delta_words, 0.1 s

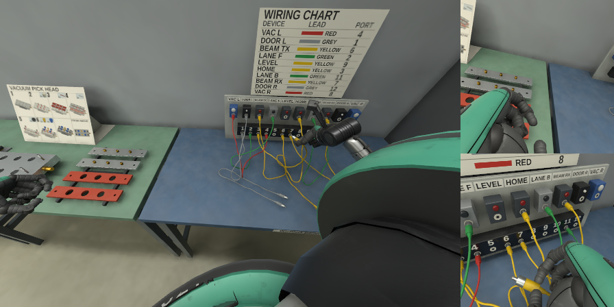R 277 409 465, -41 85 33, 72 7 70, 2, tips 17 34 107, 19 57 110, 6 45 63, -10 43 55, -22 42 51. L -477 373 202, 75 65 15, 24 -5 -97, 11, tips 18 -28 106, 17 -65 108, 6 -43 74, -10 -40 66, -21 -39 60. Base. Head -28 45. Camera 597, 1 72 70, 100 -1 0

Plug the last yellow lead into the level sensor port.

R left 4 up 12 away 16 tipnear 1 cw 14 close 2t503520488i503481487m500499500r499500500l500500500 L right 0 open 1t500501501i500500500m500500500r500500499l500500500 E501500
